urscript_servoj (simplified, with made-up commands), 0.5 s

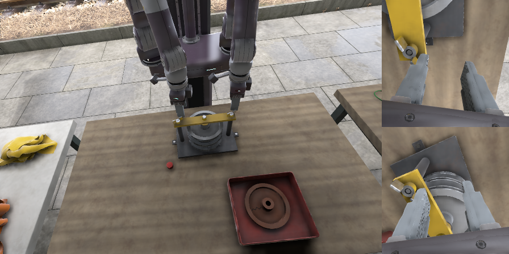R joints -20 9 23 112 -1 35 -57, 365 -80 173, 0 -1 -100, -98 21 -1, 44. L joints -11 9 20 118 0 33 88, 364 129 173, 0 0 -100, -98 21 0, 44. Torso joints 752. Base. Camera 855 -44 716, -59 -1 -81, 9 99 -8
right: servoj([-0.3538, 0.1575, 0.4072, 1.9615, -0.0232, 0.6147, -0.9865])
right: rq_move(136)
left: servoj([-0.1901, 0.1568, 0.3491, 2.0576, 0.0043, 0.5774, 1.5409])
left: rq_move(136)
set_torso([0.752])
set_base([0.000, 0.000, 0.0000])

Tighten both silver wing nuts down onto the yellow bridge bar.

right: servoj([-0.2623, 0.2341, 0.3819, 1.8615, -0.0150, 0.6619, -1.2278])
left: servoj([-0.2341, 0.2711, 0.3142, 1.9088, -0.0092, 0.6545, 1.7482])
set_base([0.000, 0.000, 0.0002])
